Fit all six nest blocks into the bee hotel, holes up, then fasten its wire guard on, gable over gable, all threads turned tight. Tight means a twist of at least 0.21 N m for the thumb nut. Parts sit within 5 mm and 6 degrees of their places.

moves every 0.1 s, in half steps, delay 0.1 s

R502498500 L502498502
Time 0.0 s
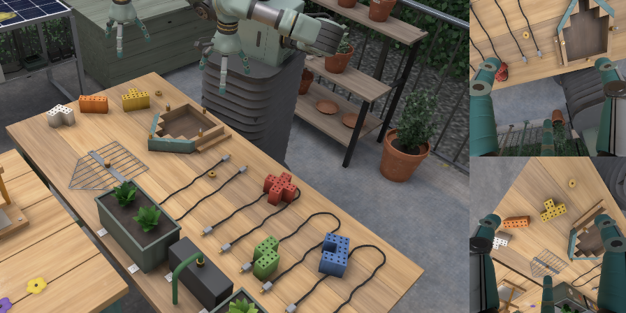C542 R418699603500600500585500447142t500418647i571541647m429541647e420625672 L505687542500600500415500553142t500582647i571459647m429459647e573644532

B499500506
B498501520
R504496502 L504498500 B496501536
B496501542
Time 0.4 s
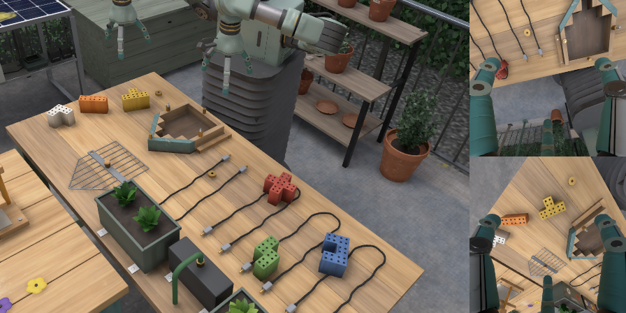C542 R420699597500600500587500451142t500418647i571541647m429541647e420625667 L511687541500600500413500549142t500582647i571459647m429459647e580644534

B496501533
hold
hold
hold
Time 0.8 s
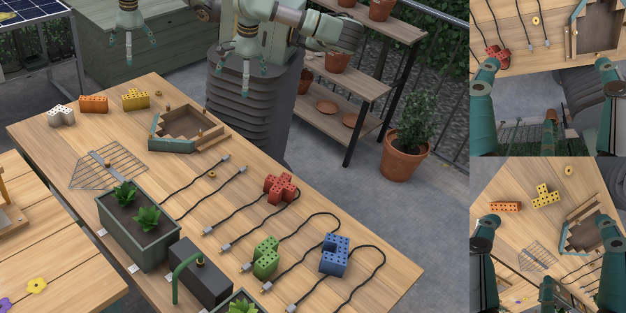C542 R426698591500600500590500457142t500418647i571541647m429541647e420624660 L519687540500600500410500543142t500582647i571459647m429459647e587644537

hold
hold
hold
hold
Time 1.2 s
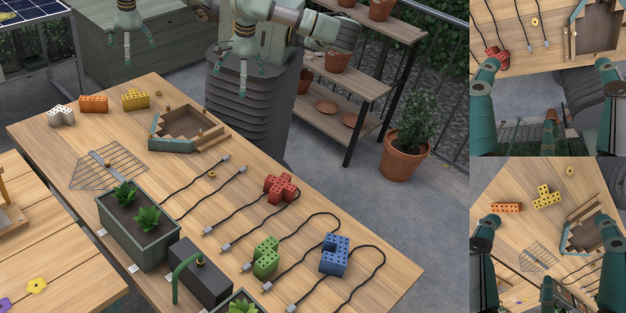C542 R425699591500600500590500456142t500418647i571541647m429541647e420625661 L518688540500600500410500543142t500582647i571459647m429459647e587644537

R502496502
R496494504498502500500
R487490505496504500500
R477484508494508499500
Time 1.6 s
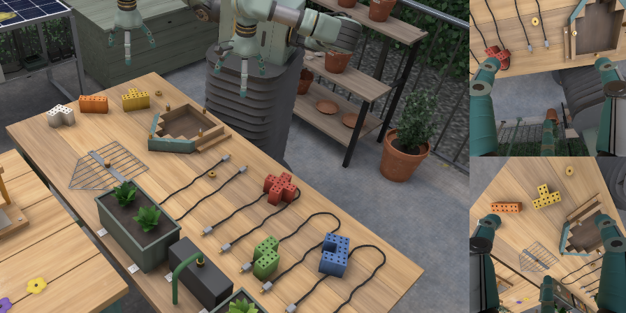C542 R424698592500600499590499456142t500418647i571541647m429541647e420625661 L518687540500600500410500543142t500582647i571459647m429459647e587644537

R464478512490512499500
R454470517488516499500
R441464522484520498500e492510551
R431462529480522498500e492512559
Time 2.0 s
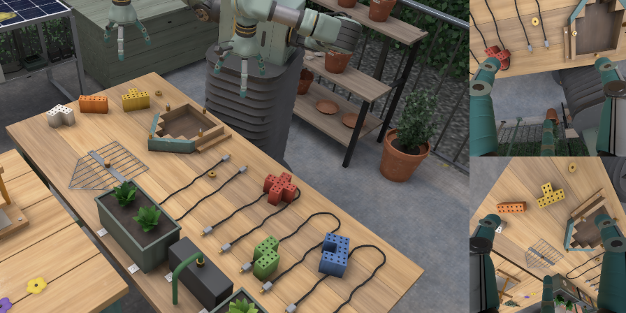C542 R418695593501600494586496450142t500418647i571541647m429541647e418626667 L518687540500600500410500543142t500582647i571459647m429459647e587644537

R422458534478524498500
R413458543474528495500
R406460550473530493500
R401464558471532491500e485546587
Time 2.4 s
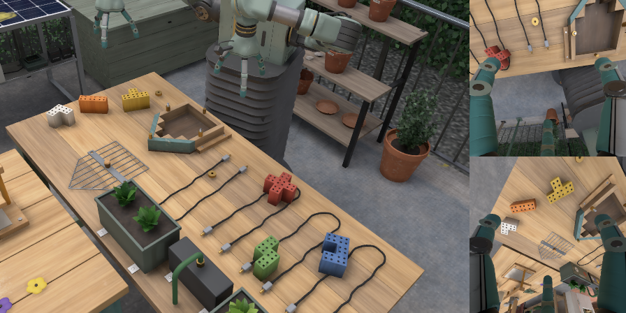C542 R405689599502598481578487439142t500418647i571541647m429541647e416630680 L518687540500600500410500543142t500582647i571459647m429459647e587644537

R398470565471532489500
R396478569469532487500
R396488573467532484500
R398502573466532482500
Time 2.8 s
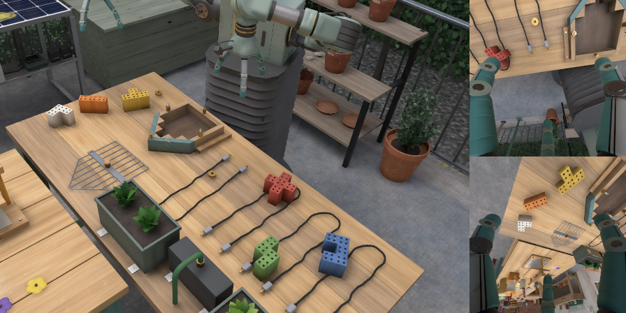C542 R389685608504594465566471431142t500418647i571541647m429541647e414639694 L518687540500600500410500543142t500582647i571459647m429459647e587644537

R400516570466530480500e477598568
R407532562466528478500e476604556
R414548553466524476500e473610541
R419566542469520474500e471616525
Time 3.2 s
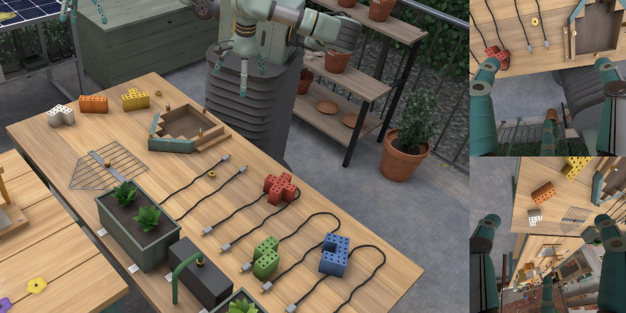C542 R374689618507585448551452429142t500418647i571541647m429541647e410655704 L518687540500600500410500543142t500582647i571459647m429459647e587644537

R427586528474514477500e467624507
R434610513480506480500e463630486
R446632496487496487500e461628468
R458648475495486491500
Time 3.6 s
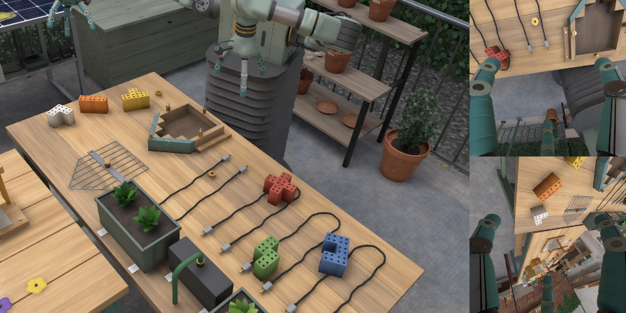C542 R363703621514576437541437433142t500418647i571541647m429541647e406674705 L518687540500600500410500543142t500582647i571459647m429459647e587644537

R475654453500478496500e460618423
R491652433504470500500e462608403
R503638416508466503500e468590388
R515622401509460507500e473572374
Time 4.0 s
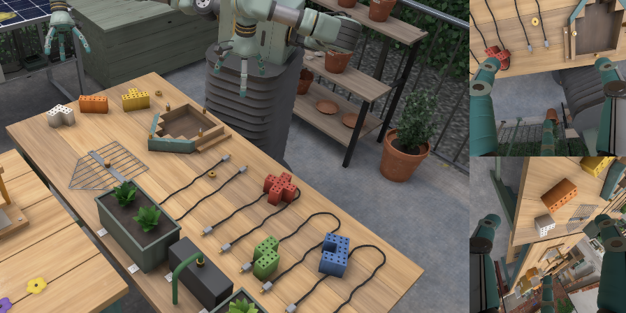C542 R359727613523576439548437439142t500418647i571541647m429541647e400690693 L518687540500600500410500543142t500582647i571459647m429459647e587644537

R522598390513458511500e477548363
R527576384512454517500e481528357
R529554384514454522500e486510354
R528532386515452526500e496496355
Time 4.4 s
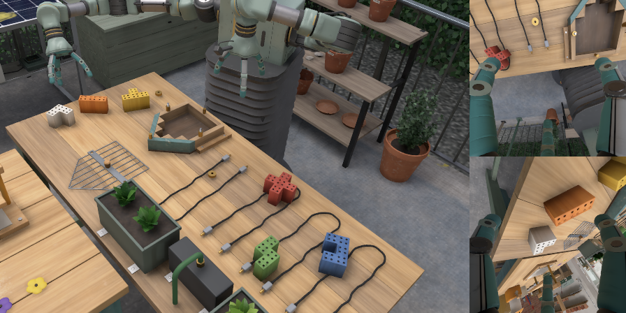C542 R362742596531581450565444448142t500418647i571541647m429541647e397696673 L518687540500600500410500543142t500582647i571459647m429459647e587644537

R526514394519454528500e503482358
R520502408521458530500e505468362
R514492423525462531500e512462371
R506486440527468529500e517452381
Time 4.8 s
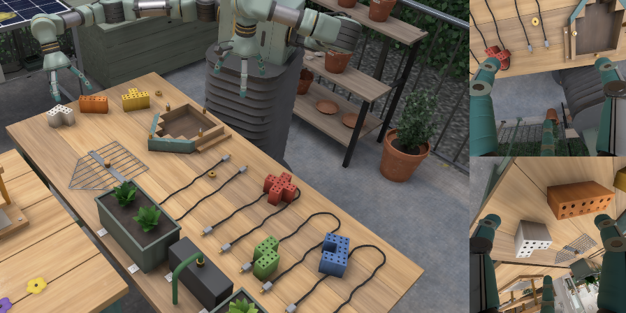C542 R365744581529590466582459460142t500418647i571541647m429541647e397693653 L518687540500600500410500543142t500582647i571459647m429459647e587644537

R501480454527474529500
R496474465527478529500
R491466475525482527500
R490462483525484527500
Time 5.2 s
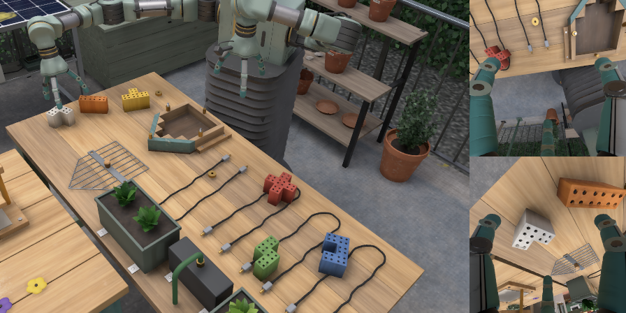C542 R364742575518597483592477467142t500418647i571541647m429541647e400686640 L518687540500600500410500543142t500582647i571459647m429459647e587644537

R487460487523488525500
R487458491520490524500
R489460493516492520500
R490462495512494517500
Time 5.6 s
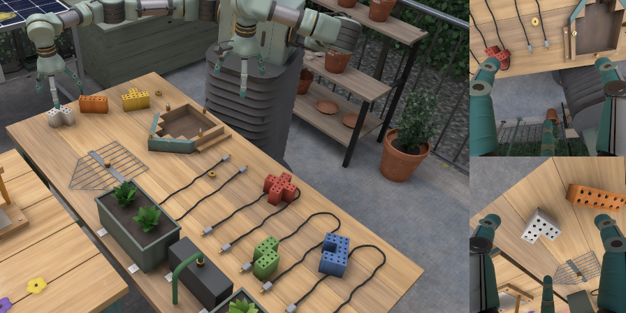C542 R361736574507600494595492471142t500418647i571541647m429541647e403680632 L518687540500600500410500543142t500582647i571459647m429459647e587644537

R492466497511496513500e520472460
R496474498509496511500
R498480500
hold
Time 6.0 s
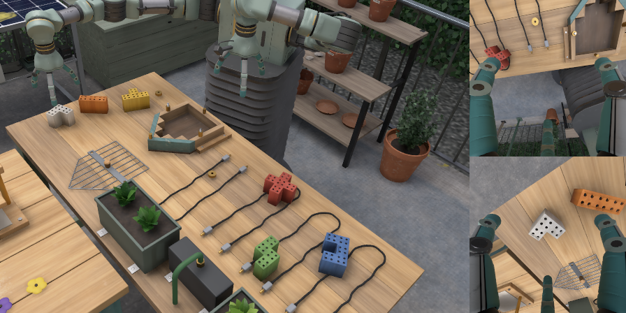C542 R360732573501600500596499473142t500418647i571541647m429541647e405677628 L518687540500600500410500543142t500582647i571459647m429459647e587644537

hold
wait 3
R506496503
R510494505
hold
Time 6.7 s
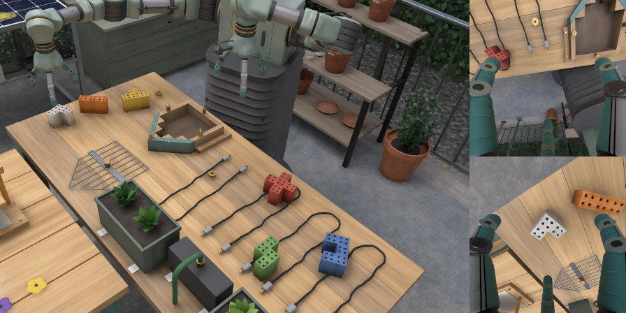C542 R360732573500600500596500474142t500418647i571541647m429541647e405676628 L518687540500600500410500543142t500582647i571459647m429459647e587644537

R510494505
hold
hold
hold
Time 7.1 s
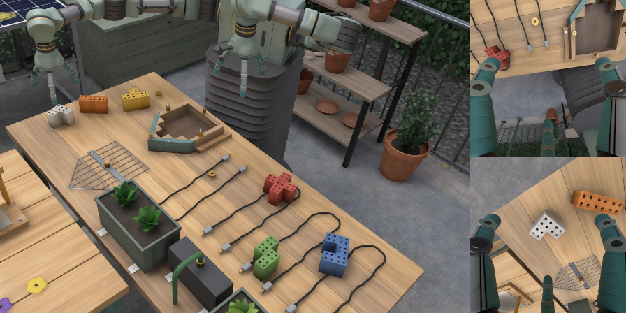C542 R360731573501600500596500474142t500418647i571541647m429541647e404676629 L518687540500600500410500543142t500582647i571459647m429459647e587644537

hold
R504518502t500508500i493496500m507496500 L506516501
R504542502t500512500i490494500m510494500 L508538497
R504562502t500511500i490494500m510494500 L515578494
R504564502t500508499i491495499m509495499 L519612490
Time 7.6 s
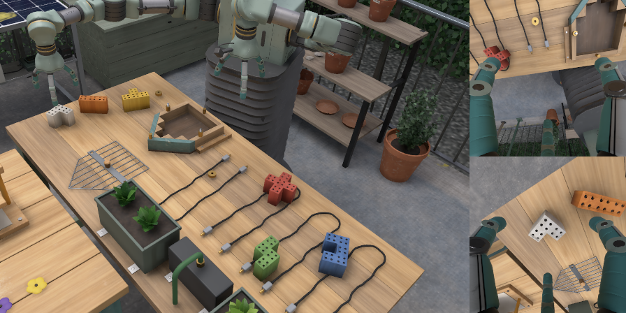C542 R360736573501600500596500474125t500429647i561535647m439535647e404679629 L519692540500600500410500543142t500582647i571459647m429459647e588647536

R506548503t500506500i491495500m509495500 L523638488
Rt500505500i491495500m509495500 L526650487
Rt500506500i490494500m510494500 L525652489
Rt500507500i490494500m510494500 L525646491
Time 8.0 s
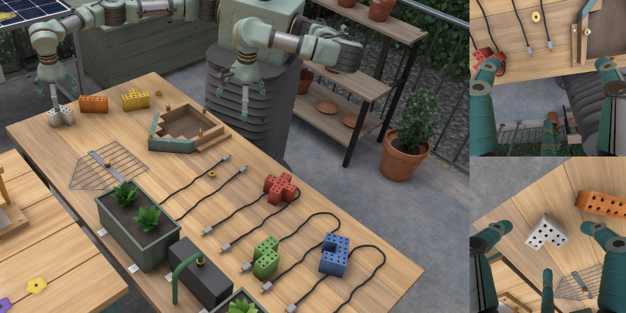C542 R360743573501600500596500474104t500436647i551529647m449529647e403682630 L522713537500600500410500543142t500582647i571459647m429459647e592660531

Rt500508500i490494500m510494500 L521622492
Rt500508500i490494500m510494500 L517592494
Rt500508500i490494500m510494500 L510554497
Rt500508500i490494500m510494500 L506526499
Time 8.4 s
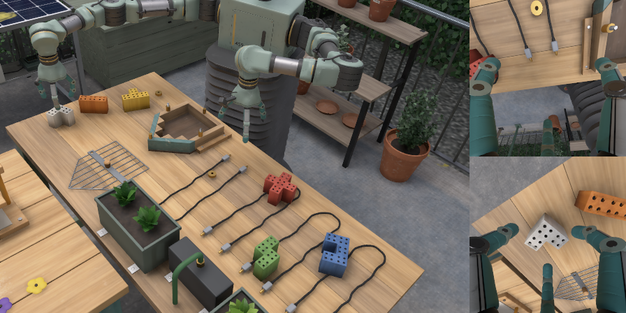C542 R360743573501600500596500474079t500446647i539522647m461522647e403682630 L524730536500600500410500543142t500582647i571459647m429459647e594671529

Rt500509500i495498500m505498500
Rt500511500i496498500m504498500
Rt500512500
Rt500502500i494496499m506496499
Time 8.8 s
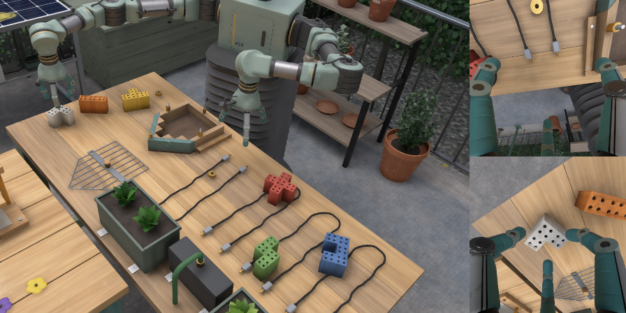C542 R360743573501600500596500474062t500459647i533519647m467519647e403682630 L524731536500600500410500543142t500582647i571459647m429459647e595672528

Rt500503500i499499500m501499500
Rt500503499i497498499m503498499
Rt500504500i502501500m498501500 L504496502
hold
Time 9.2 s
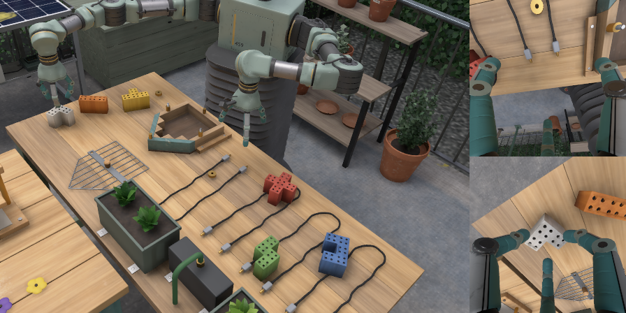C542 R360743573501600500596500474055t500463646i530517646m470517646e403682630 L524731536500600500410500543142t500582647i571459647m429459647e595672528

L506496503
hold
hold
hold
hold
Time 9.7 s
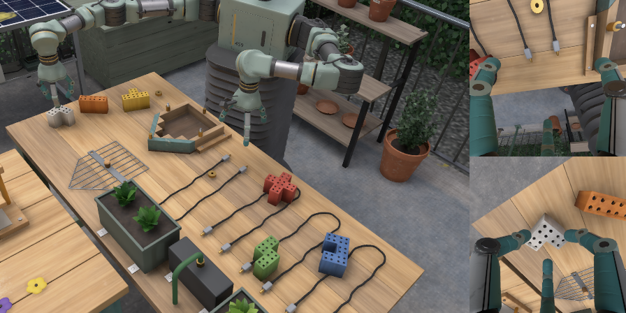C542 R360743573501600500596500474057t500463647i532518646m468518646e403682630 L525731536500600500410500543142t500582647i571459647m429459647e595672529

R502510502
R502524502
R502542502500500502500
R504554502
R504552502
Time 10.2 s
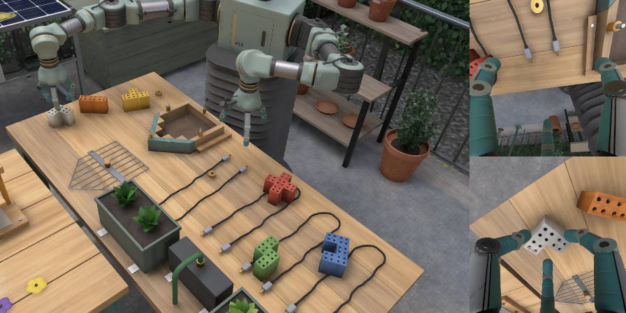C542 R360748573500600500596500474057t500463647i532518646m468518646e403685630 L525731536500600500410500543142t500582647i571459647m429459647e595672529

R504542502t500505500i497498500m503498500
R504526502i496498500m504498500
Rt500505500i496498500m504498500
Rt500505500i496498500m504498500
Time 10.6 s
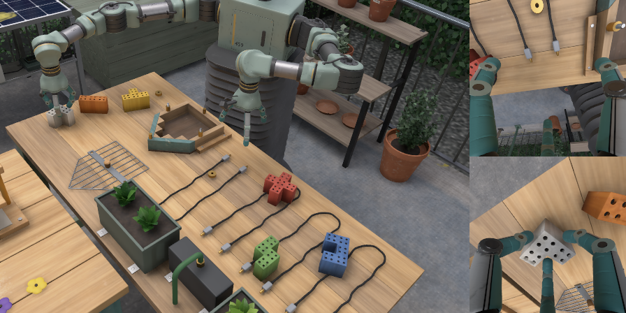C542 R360754573500600500596500474049t500468647i528516646m472516646e403688629 L525731536500600500410500543142t500582647i571459647m429459647e595672529

Rt500505500i496498500m504498500
Rt500505500i496498500m504498500
Rt500499500i496498500m504498500
Rt500498500i496498500m499500500
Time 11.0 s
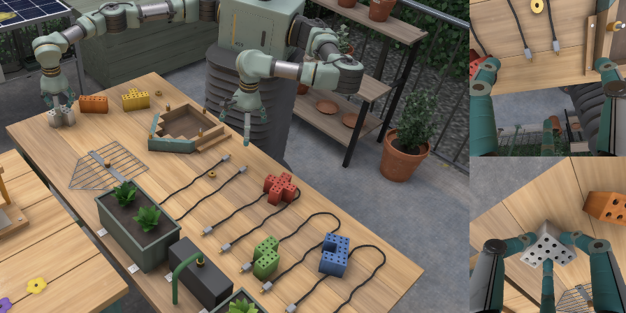C542 R360754573500600500596500474041t500472647i524514647m475515647e403688630 L525731536500600500410500543142t500582647i571459647m429459647e595672529

Ri496497500m499500500
Rt500505499i497498499m503498499
Rt500509497i494496497m509495497
Rt500511496i490495495m513493495
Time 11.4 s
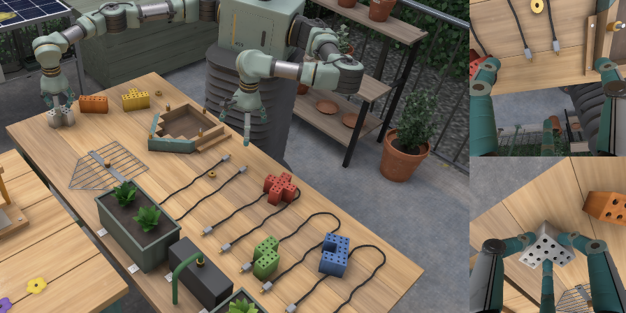C542 R360754573500600500596500474038t500473647i522513646m475514647e403688630 L525731536500600500410500543142t500582647i571459647m429459647e595672529

R504492502t500508497i492496496m510494496
R506476503i492496497
R508452503500496500500m510494496
R514416503500488500500m510493496
